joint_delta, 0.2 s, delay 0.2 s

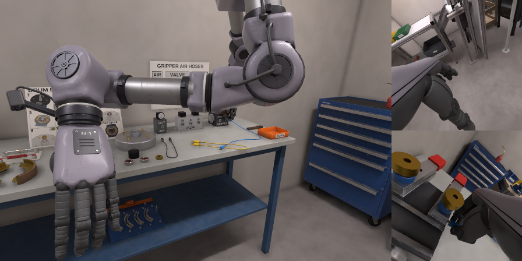R joints -29 40 48 27 -56 135, -54 -713 914, -2 0 -100, -86 -51 1, 7, tips 12 36 124, 21 58 126, 5 58 126, -12 43 56, -28 40 51. L joints -16 16 105 -13 -102 131, 282 453 1049, 21 0 -98, 58 -80 13, 96, tips 15 12 123, 26 -105 124, 5 -106 125, -16 -106 122, -40 -102 103. Torso joints 759. Base. Camera 79 724 1281, 5 -95 -30, -100 -6 3

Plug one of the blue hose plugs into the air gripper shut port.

R515505489496509491493t511547470i498470484m500474484r500500500l500499500 L505494497496500498500 B500500500
